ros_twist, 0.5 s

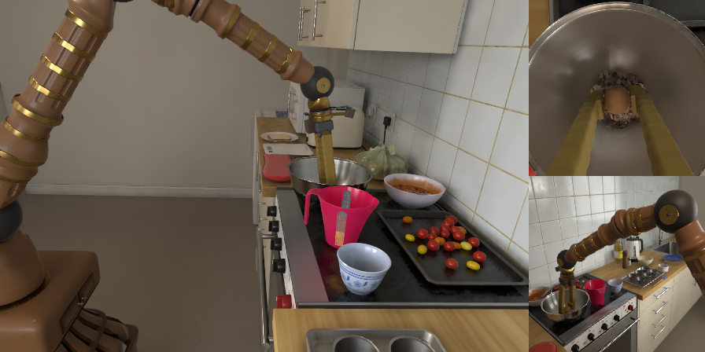R 947 163 976, 21 2 -98, 12 -99 0, 44. Camera 691 -839 1390, 5 93 -36, 100 -4 4

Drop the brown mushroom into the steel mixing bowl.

twist: {linear: {x: 0.000, y: 0.000, z: -0.001}, angular: {x: 0.00, y: 0.00, z: 0.00}}
gripper: {position: 0.068}
